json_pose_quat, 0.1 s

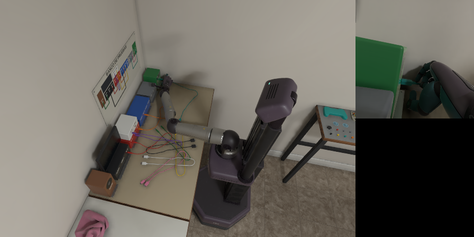R 624 -587 23, 38 -63 -67, -25 -77 59, 13, tips 18 28 106, 17 67 108, 6 43 76, -10 41 65, -22 39 60. Base. Camera 196 730 1220, 14 -61 -78, -97 -23 0
{"arm": {"position": [0.624, -0.587, 0.023], "rotation": [0.335, 0.912, -0.050, 0.229], "gripper": 0.013, "thumb": [0.018, 0.028, 0.106], "index": [0.017, 0.067, 0.108], "middle": [0.006, 0.043, 0.076], "ring": [-0.010, 0.041, 0.065], "little": [-0.022, 0.039, 0.060]}, "base": [0.000, 0.000, 0.000]}

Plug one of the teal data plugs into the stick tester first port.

{"arm": {"position": [0.614, -0.577, 0.033], "rotation": [0.335, 0.913, -0.050, 0.229], "thumb": [0.017, 0.027, 0.106], "middle": [0.006, 0.044, 0.078], "ring": [-0.010, 0.040, 0.066], "little": [-0.021, 0.040, 0.059]}}
